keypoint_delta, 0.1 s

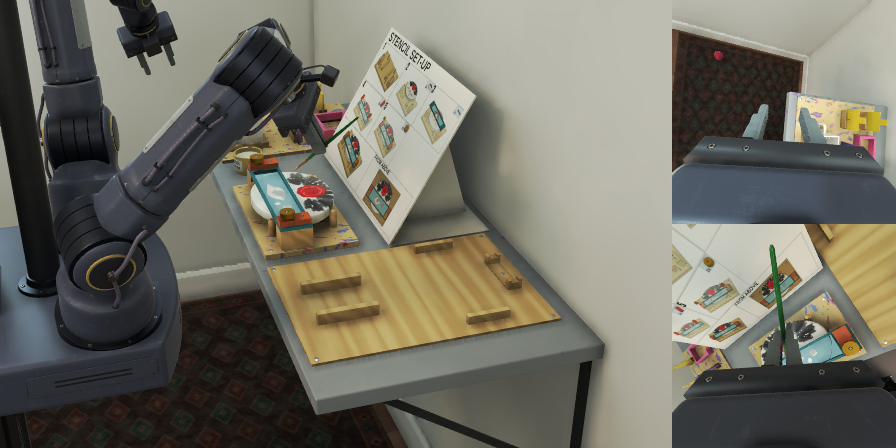R -38 676 1581, 38 89 25, -21 35 -91, 5. L -390 673 2025, 8 84 54, 92 -27 28, 45. Base. Camera 838, -1 47 88, 100 1 0

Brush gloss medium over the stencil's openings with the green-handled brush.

R469496557509498492516493499 L500500500 B500500500
